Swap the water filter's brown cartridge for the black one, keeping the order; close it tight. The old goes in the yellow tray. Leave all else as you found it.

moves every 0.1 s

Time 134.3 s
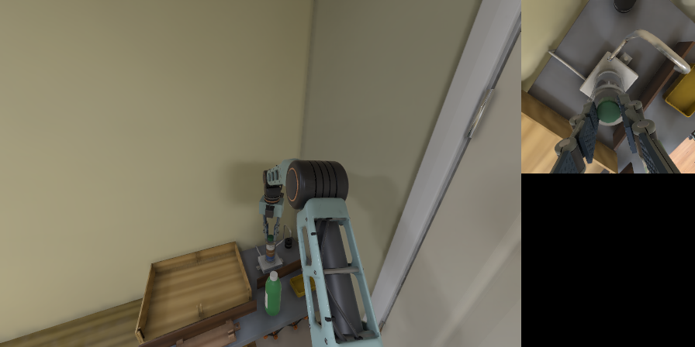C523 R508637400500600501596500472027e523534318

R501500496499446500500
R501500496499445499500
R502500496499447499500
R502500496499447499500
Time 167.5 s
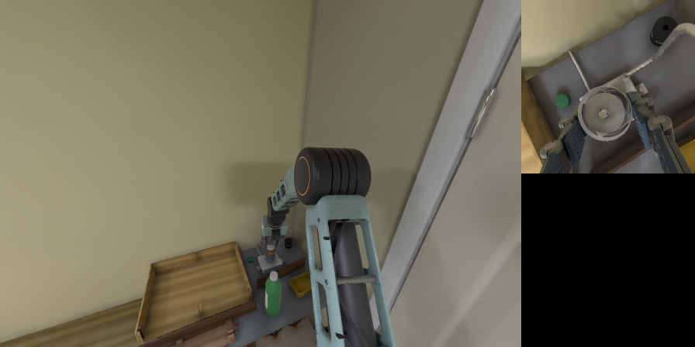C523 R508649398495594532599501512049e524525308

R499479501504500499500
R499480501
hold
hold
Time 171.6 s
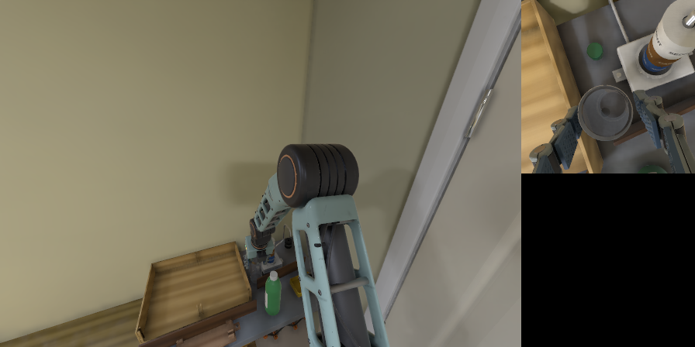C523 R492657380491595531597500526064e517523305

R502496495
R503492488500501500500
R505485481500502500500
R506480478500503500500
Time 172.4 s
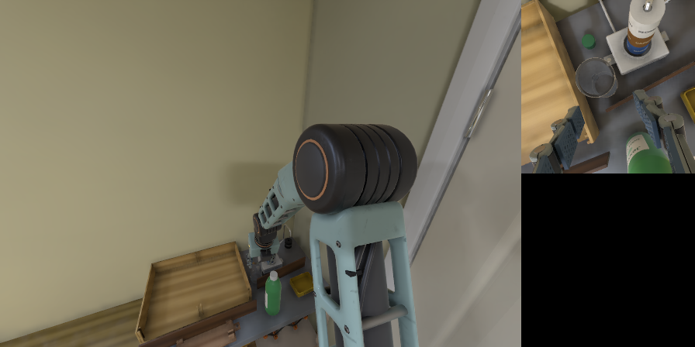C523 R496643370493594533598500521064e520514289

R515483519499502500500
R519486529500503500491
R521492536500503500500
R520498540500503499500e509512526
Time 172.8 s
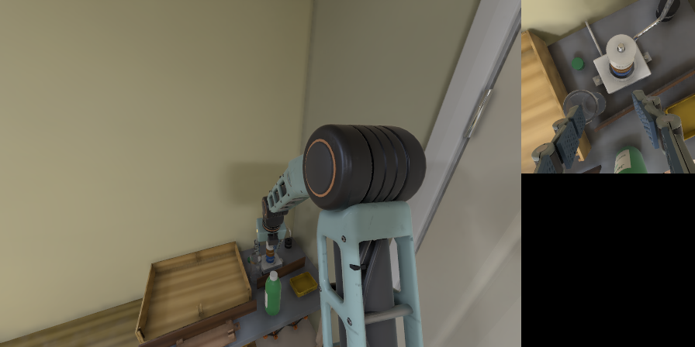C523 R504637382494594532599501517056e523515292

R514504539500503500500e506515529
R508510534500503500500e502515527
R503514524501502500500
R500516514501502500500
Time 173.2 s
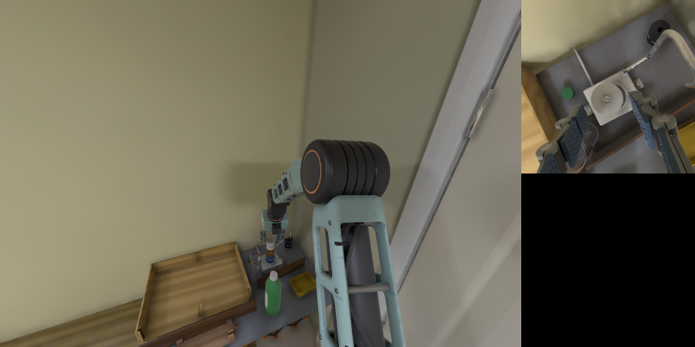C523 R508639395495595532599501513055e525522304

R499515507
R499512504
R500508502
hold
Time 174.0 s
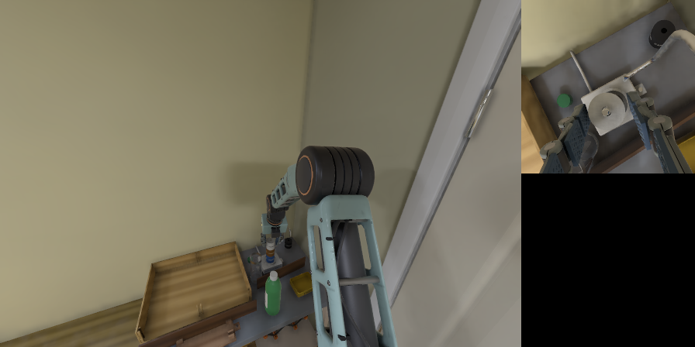C523 R508646398496595532599501512044e524525308

hold
hold
hold
R500499500
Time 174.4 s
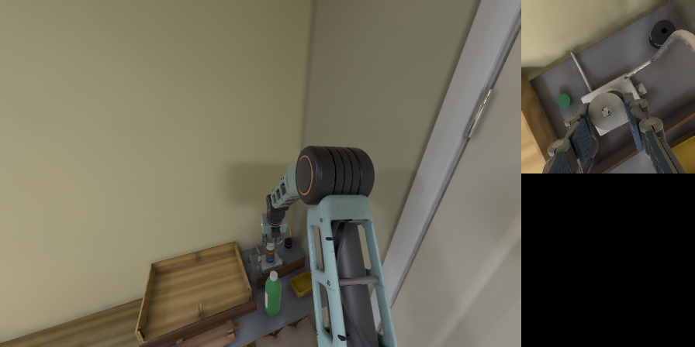C523 R508646398496595532599501512037e524525308

R500497500
R500494500501500500500
R500491500
R500490500
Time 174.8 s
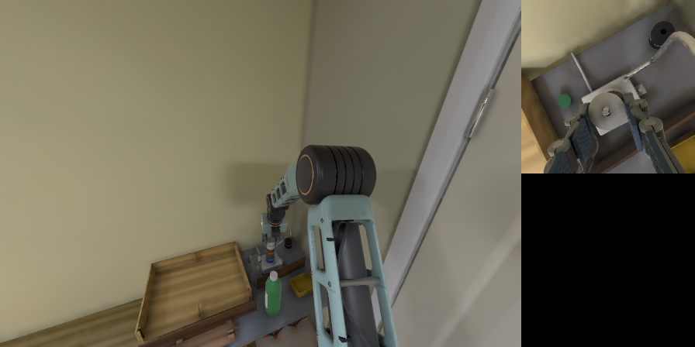C523 R508645398496594533599500512037e524524307

R500493501501500500500
R500494500
R500496500
hold
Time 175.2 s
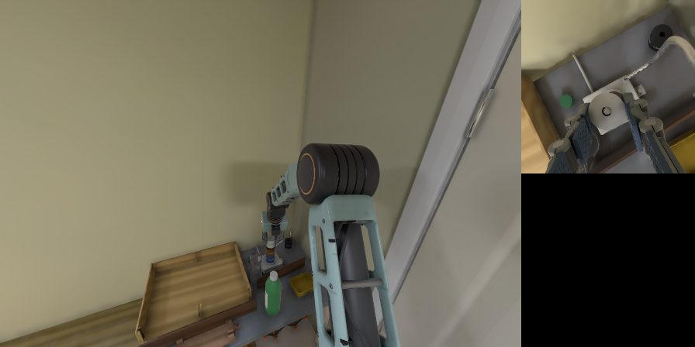C523 R508643398496594533599500512037e524523306

R500497500
R500491500500500500500
R500483500
R500472500500500500500
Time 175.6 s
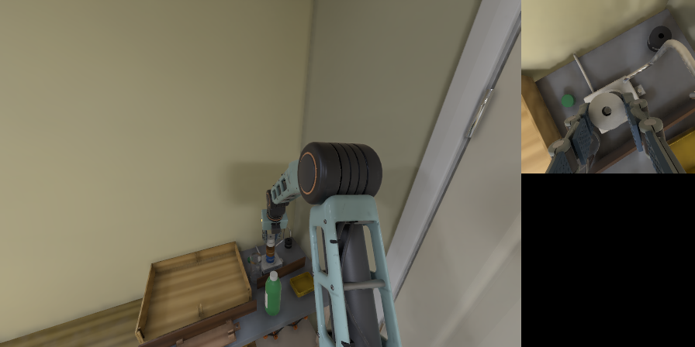C523 R508639398496594533599500512037e524522304

R500466499
R500470499500500500500
R501478497
R505492491499501500500
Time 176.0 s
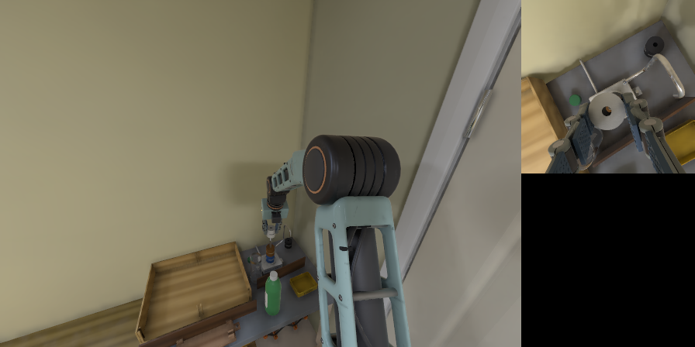C523 R508627398496594533599500512037e525519299

R510505486
R517512479500501500500
R523515472500502500500
R526518466499503500500
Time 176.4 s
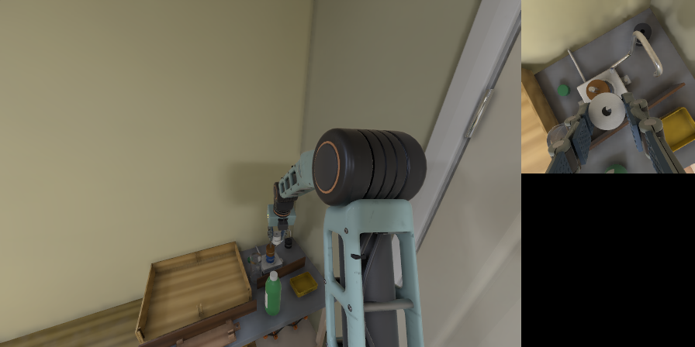C523 R515631389496594533599500510037e527516293

R527521463499503500500
R526524461500503500500
R524525460500503500500
R520527460499503499500
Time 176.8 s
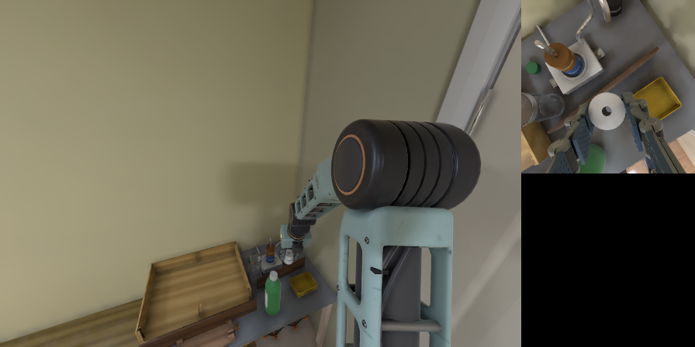C523 R526641372497594534600501506037e530513287

R516530461499503499500
R513535462499503500500
R509538466499503500500
R505540473499503500500
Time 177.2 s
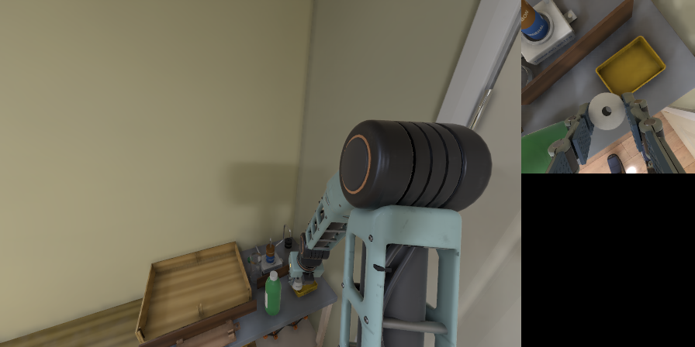C523 R532656356499594533600501501037e532514289

R502541479
R501535488500502499500
R501526496
R500518499
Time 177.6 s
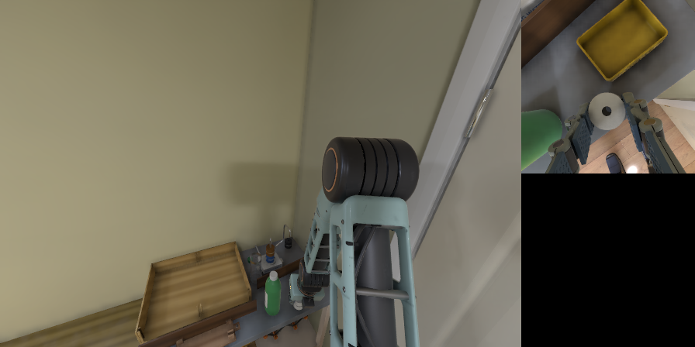C523 R533671350501594533600500498037e532521302

R500511500
R500505500
hold
hold
R500500500
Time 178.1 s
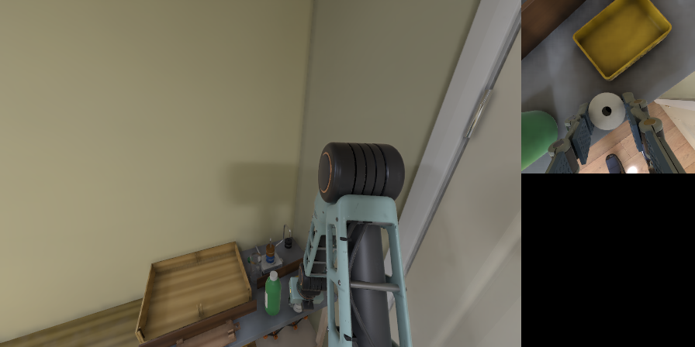C523 R532674350501594533600500498037e532523305

hold
hold
hold
R500500500500500500516
hold
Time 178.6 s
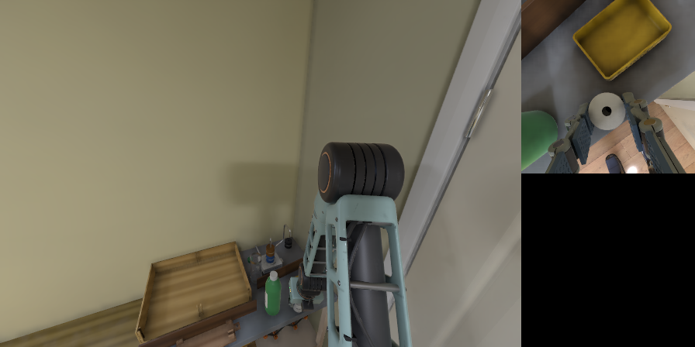C523 R532674350501594533600500498037e532523305

hold
hold
R500498501
R500492504
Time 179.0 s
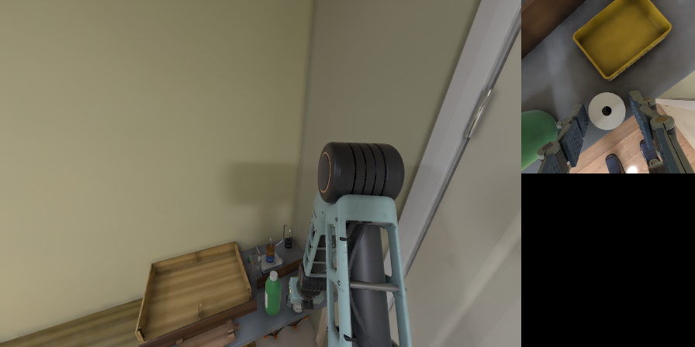C523 R532674350501594533600500498053e531522305

R501484507500499500500
R502475511
R502468515500498501500
R501461519500497501500
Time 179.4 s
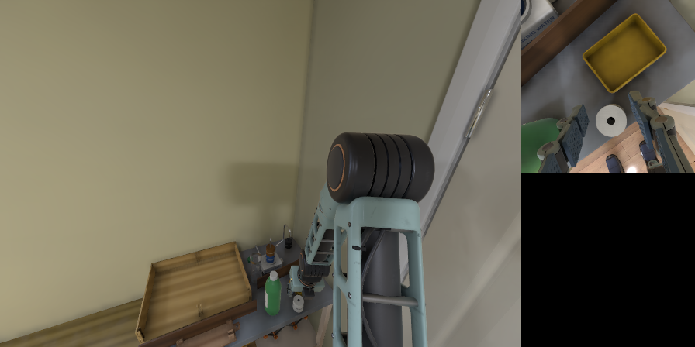C523 R533663355500594533600500500053e533517296

R499457523500497500500
R493460525500497500500
R487465527500497500500
R482472528500498500500
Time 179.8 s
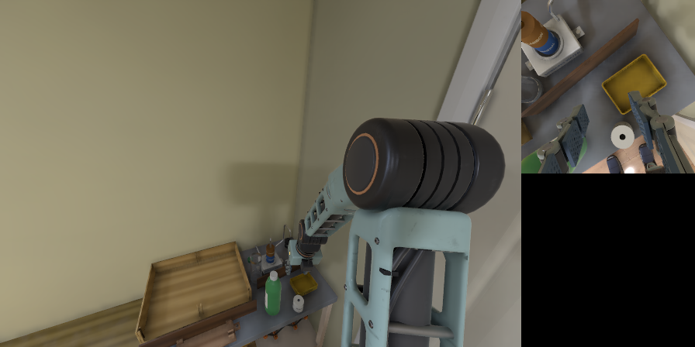C523 R531646366498595533600500504053e532513286

R476479531500498500500
R472488533500497500500
R470497535500497500503
R469505536501498500503
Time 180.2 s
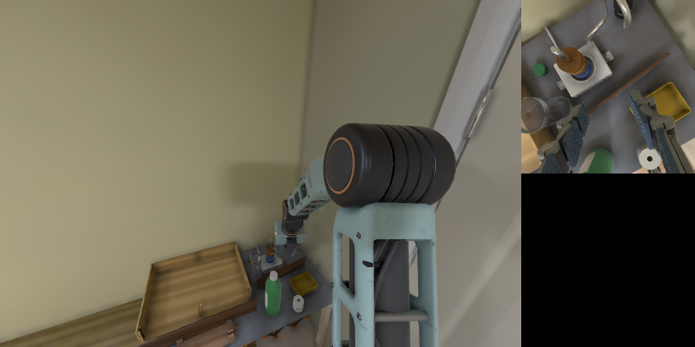C523 R519640380497595532600500508055e528515292

R472513536501497500500
R478519534
R486523529501498501500
R492524520
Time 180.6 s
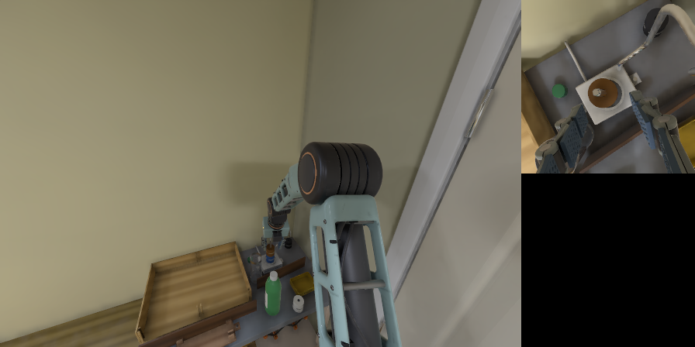C523 R509647394496595532599500511056e524524306

R497522513501499500500
R499518507
R500513503
hold
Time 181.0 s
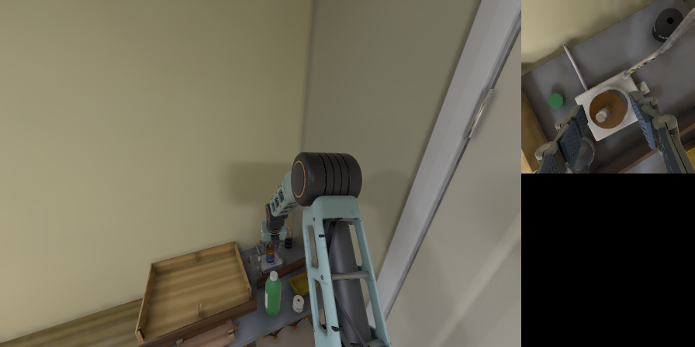C523 R508655398496595532599500512056e523529313

R500501500
hold
R500500500500500500473
hold
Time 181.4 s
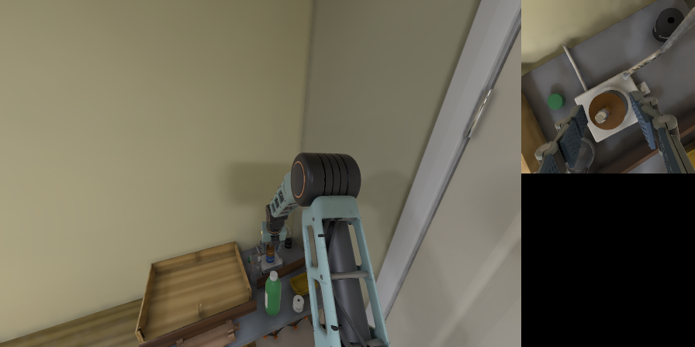C523 R508656398496594533599500512054e523529313

hold
hold
hold
hold
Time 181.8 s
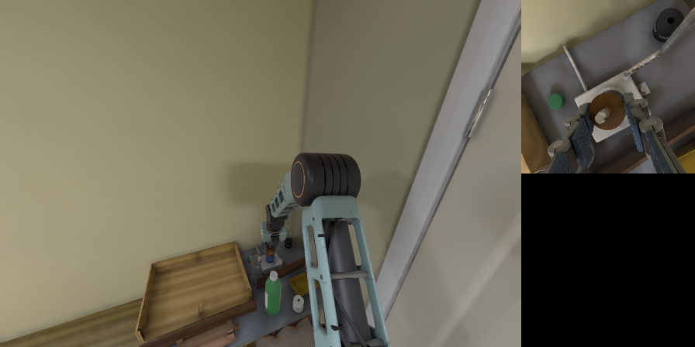C523 R508656398496594532599500512037e523529313

R500499500
R500497500
R500494500501500500500
R500491500
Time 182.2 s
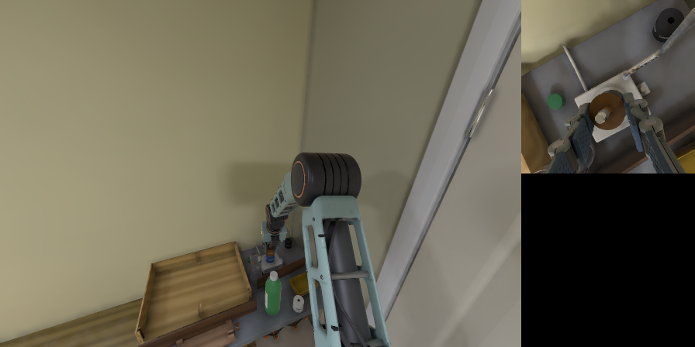C523 R508655398496594533599500512037e523529312

R500489500
hold
hold
R500493500
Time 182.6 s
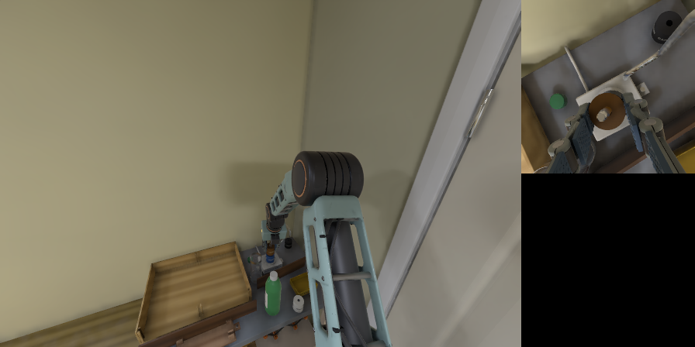C523 R508654398496594533599500512037e523528312

hold
hold
R500490500
R500481500
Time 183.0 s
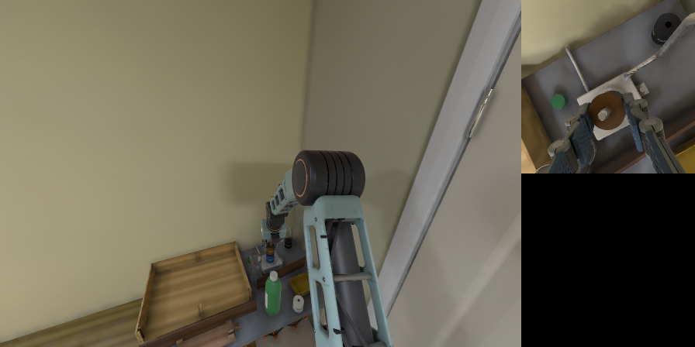C523 R508652398496594533599500512037e524527311

R500469499
R500460499
R500453499
R500451499500500500500
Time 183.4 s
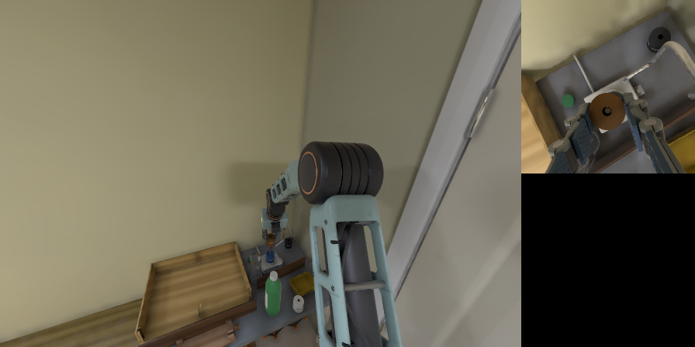C523 R508637398496594533599500512037e525522303

R501456498500499500500
R503464497500498500500
R506482494
R510499493499499500500
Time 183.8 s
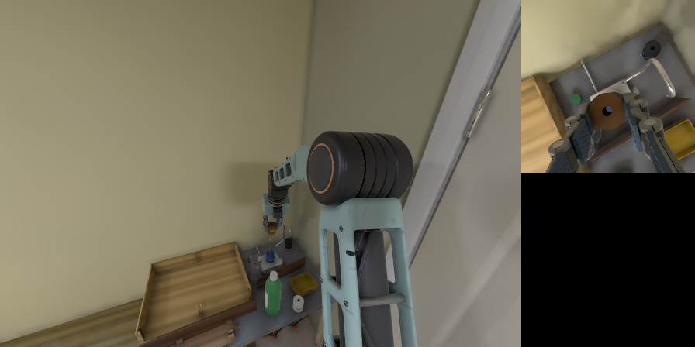C523 R509622397496594533599500514037e526517297

R515510488499498500500
R520515482500497500500
R524522476500497500500
R527529473499496500500
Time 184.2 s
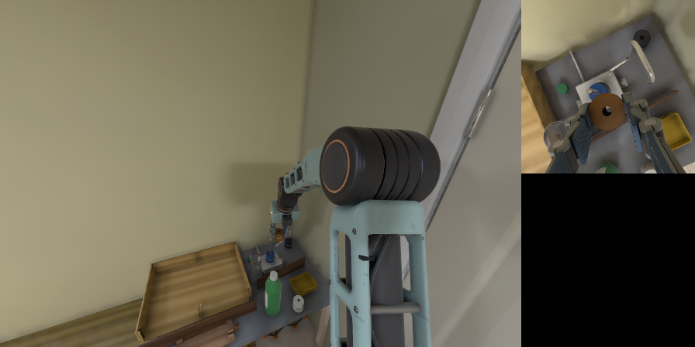C523 R517628390494594533598500518037e529516293

R529532473499496500500
R530532473500496500500
R530532474500496500500
R530532475499496500500
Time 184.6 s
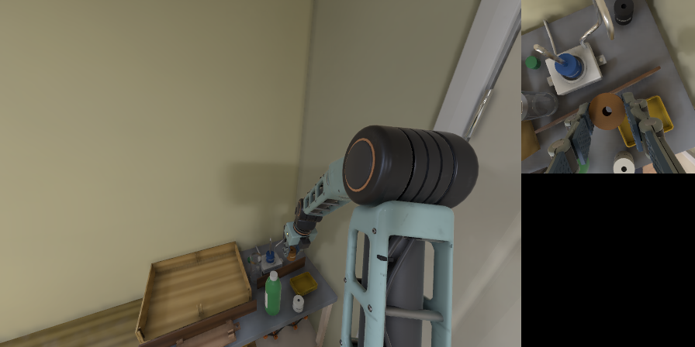C523 R529641380492594532597500523037e537516292

R529532480499496500500
R526532485500496500500
R519532491
R511529496
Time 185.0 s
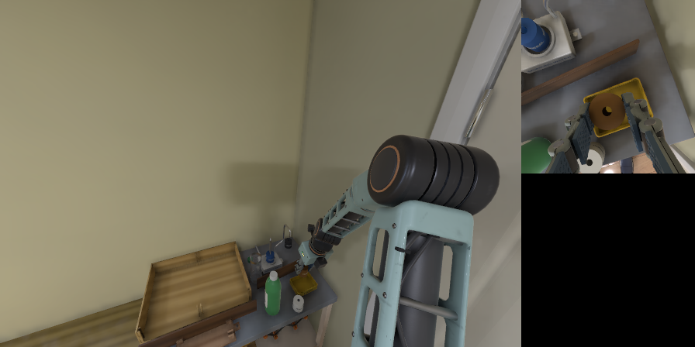C523 R541656372490594532596501529037e548520296

R504524498
R502517500
R501509500
hold
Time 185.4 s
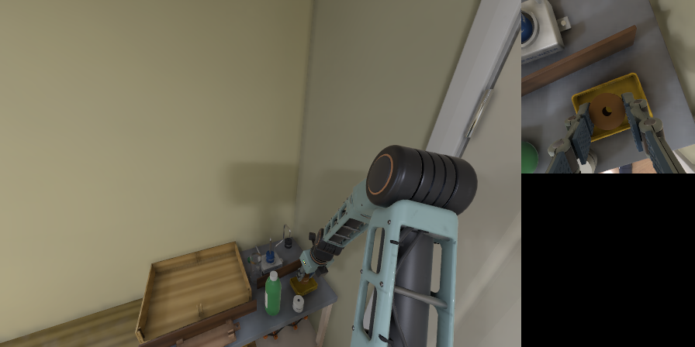C523 R542664371490594532596500529037e551524301

hold
hold
R500506500
R500513500500499500500
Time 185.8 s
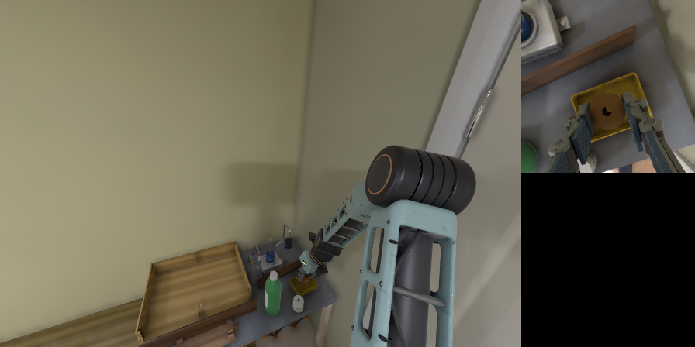C523 R542665371490594532596500529037e551525302

R500517500
R500517500
R499513500
R500509500
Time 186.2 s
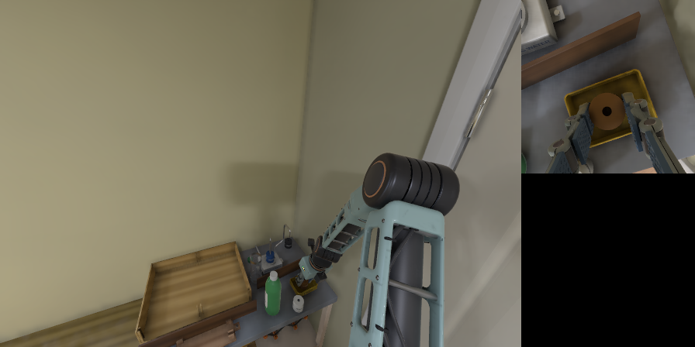C523 R542672371490594532595500530037e553529307

hold
hold
hold
R500500500
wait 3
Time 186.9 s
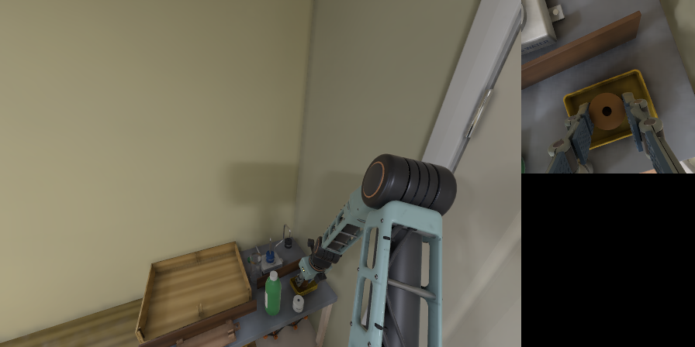C523 R542672372490594532595500530037e553529307

R500500500500500500511
hold
hold
hold
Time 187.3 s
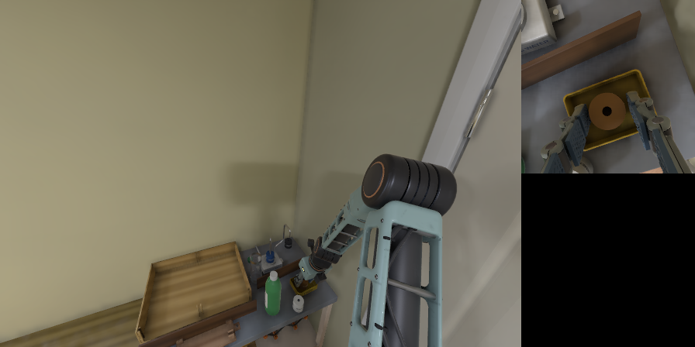C523 R542672372490594532595500530048e553529307

R500498500
R500492499
R500483500
R498472504
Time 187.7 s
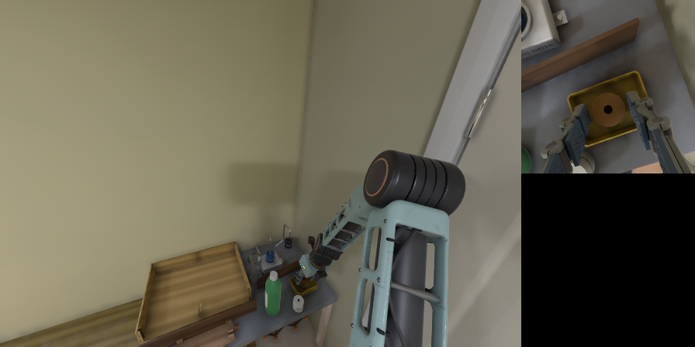C523 R542667372490594532595500530048e552527305

R496463510
R494457515
R494454518499501500506
R494453520499503500500
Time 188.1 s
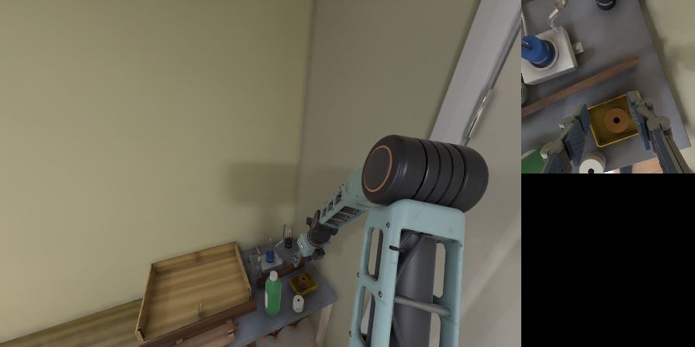C523 R540651377490594531596500529048e545520296

R494454521499506500500
R495455523497511499500
R497458524496516499500
R497460528496517500500
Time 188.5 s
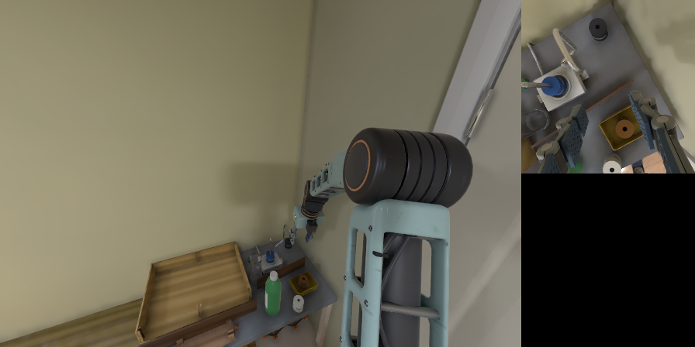C523 R538628389497596528600500510054e536516293

R499465531496517500500
R500473535497516500500
R499482537497515500500
R500492537497514500500
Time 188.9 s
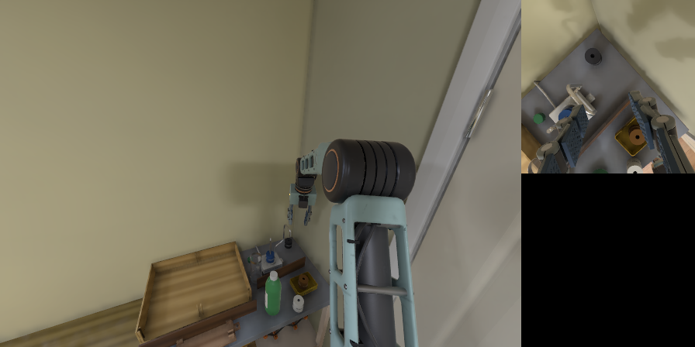C523 R538618404503598522599500486054e533521303

R500502537498513500500
R500514535498513500500
R499523533498514501500
R497533530497516501500
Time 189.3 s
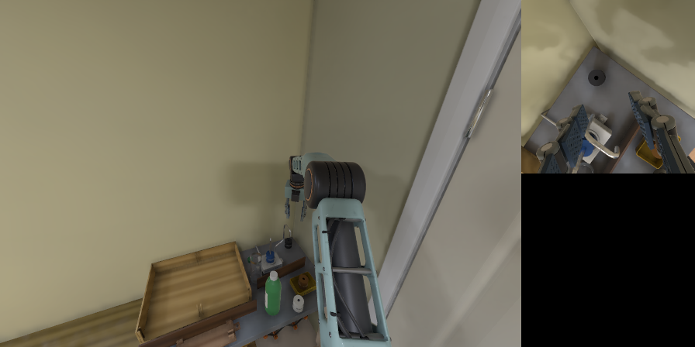C523 R537625418506598516594500465054e530535319

R497540525497517501500
R496545519498517502500
R496546514498516502500
R495547509498517502500
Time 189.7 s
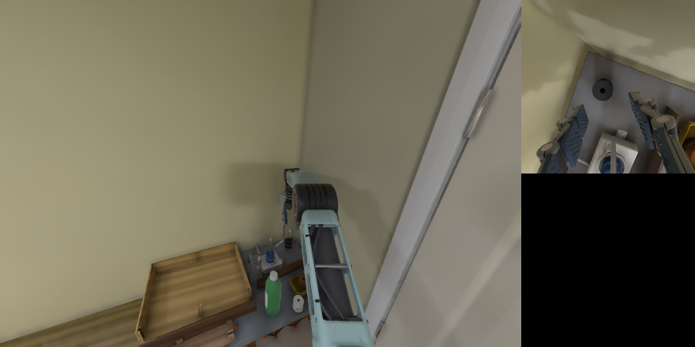C523 R536644426507599509582500442054e528553333

R495545505498516502500
R495539502499513502500
R496530500499510502500
R497523499499509501500
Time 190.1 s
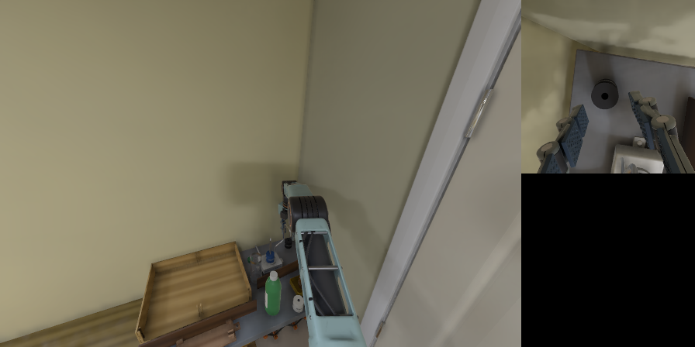C523 R534660427505600505569500428054e527565339

R498518499499507501500
R499509499
hold
hold
